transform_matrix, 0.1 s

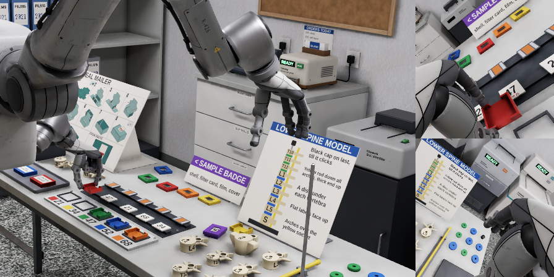R 487 -426 401, 0 0 -100, 100 0 0, 104, tips 9 -10 133, 25 112 135, 7 113 135, -11 113 131. L 497 322 56, 1 -2 -100, -100 -3 -1, 21, tips 14 -24 134, 17 -75 135, 7 -48 68, -11 -47 61. Base. Camera -470 -1332 782, 62 73 -29, 77 -64 5
right matrix: -0.001 1.000 -0.003 0.487 1.000 0.001 0.003 -0.426 0.003 -0.003 -1.000 0.401; gripper: 0.104; thumb: 0.009 -0.010 0.133; index: 0.025 0.112 0.135; middle: 0.007 0.113 0.135; ring: -0.011 0.113 0.131
left matrix: 0.034 -0.999 0.009 0.497 -0.999 -0.034 -0.019 0.322 0.020 -0.008 -1.000 0.056; gripper: 0.021; thumb: 0.014 -0.024 0.134; index: 0.017 -0.075 0.135; middle: 0.007 -0.048 0.068; ring: -0.011 -0.047 0.061
base: 0.000 0.000 0.000

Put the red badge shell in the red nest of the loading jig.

right matrix: -0.001 1.000 -0.002 0.486 1.000 0.001 0.003 -0.426 0.003 -0.002 -1.000 0.401
left matrix: 0.041 -0.999 0.004 0.467 -0.999 -0.041 -0.016 0.357 0.016 -0.003 -1.000 0.053; gripper: 0.006; thumb: 0.015 -0.038 0.131; index: 0.018 -0.060 0.132
